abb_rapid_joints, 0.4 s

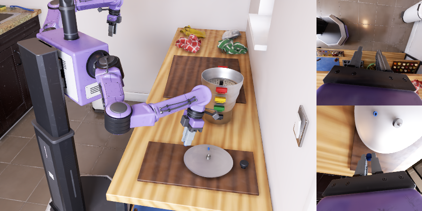R joints 104 128 75 117 39 128 -31, 205 -559 75, -20 10 -98, -41 -91 -1, 16. L joints 118 57 70 90 -34 -129 16, 519 362 233, -8 15 -98, 87 50 1, 40. Torso joints 733. Base. Camera -589 -1226 871, 59 62 -52, 73 -69 0
T_ROB_R: MoveAbsJ [103.5,127.7,74.8,116.7,38.7,127.8,-30.9], vmax, fine, tool0;
T_ROB_R: g_MoveTo 16.4;
T_ROB_L: MoveAbsJ [118.4,57.0,69.9,89.6,-34.1,-128.8,15.7], vmax, fine, tool0;
T_ROB_L: g_MoveTo 40.3;
Set_torso [733.1];
Set_base [0.0,0.0,0.0];

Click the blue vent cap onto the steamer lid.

T_ROB_R: MoveAbsJ [105.4,110.4,73.8,95.6,41.4,126.6,-36.5], vmax, fine, tool0;
T_ROB_R: g_MoveTo 0.3;
T_ROB_L: MoveAbsJ [118.5,57.1,69.9,89.6,-34.1,-128.8,15.7], vmax, fine, tool0;
